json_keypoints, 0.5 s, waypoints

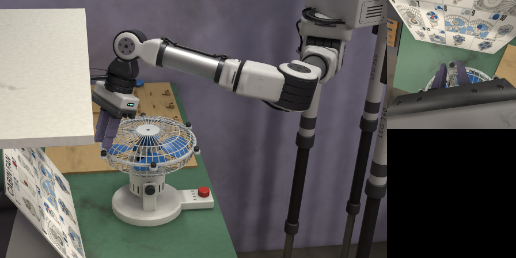R 872 15 229, 33 5 -94, 16 -99 1, 24. Base. Camera 1358 1205 930, -46 -76 -46, -87 50 4
{"arm": {"points": [832.0, 8.7, 342.1, 868.4, 36.2, 229.0, 875.5, -6.7, 229.2]}, "base": [0.0, 0.0, 0.000]}

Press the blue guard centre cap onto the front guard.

{"arm": {"points": [784.4, -64.4, 362.8, 826.8, -44.3, 249.8, 822.6, -92.7, 250.0]}, "base": [0.1, 0.0, 0.000]}
